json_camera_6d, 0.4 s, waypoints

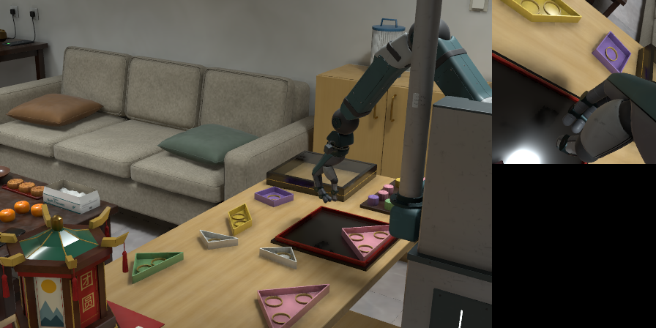R 245 97 1976, 24 97 4, -61 12 78, 14, tips 15 33 124, 21 61 125, 5 61 125. Base. Camera 834, 1 -94 -33
{"arm": {"position": [0.245, 0.097, 1.976], "rotation": [-0.752, 0.208, -0.625, -0.615, 0.121, 0.780], "gripper": 0.014, "thumb": [0.015, 0.033, 0.124], "index": [0.021, 0.061, 0.125], "middle": [0.005, 0.061, 0.125]}, "base": [0.000, 0.000, 0.000]}

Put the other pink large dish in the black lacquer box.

{"arm": {"position": [0.245, 0.097, 1.976], "rotation": [-0.751, 0.210, -0.626, -0.616, 0.120, 0.778], "gripper": 0.014, "thumb": [0.015, 0.033, 0.124], "index": [0.021, 0.061, 0.125], "middle": [0.005, 0.062, 0.125]}, "base": [0.000, 0.000, 0.044]}
